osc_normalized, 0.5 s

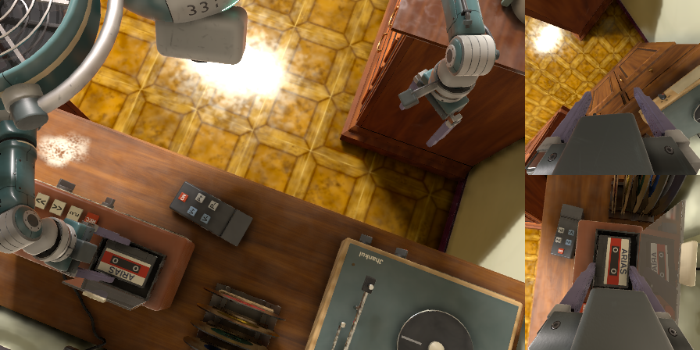R 376 -337 945, 29 28 -92, 70 -72 0, 63. L 386 305 972, 9 -8 -99, 99 8 9, 80. Camera 539 -103 1862, -20 9 -97, 42 91 0

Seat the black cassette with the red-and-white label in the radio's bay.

[0.005, -0.001, -0.044, -0.009, 0.008, 0.001, -0.95, 0.000, 0.000, 0.000, 0.000, 0.000, 0.000, -1.00]
